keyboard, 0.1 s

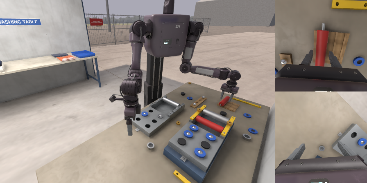R -32 453 485, 0 100 0, 8 0 100, 110. L 737 566 906, -1 100 0, 64 0 -77, 52. Base. Camera 619, 0 48 88, 100 0 0

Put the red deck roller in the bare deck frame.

L> f5
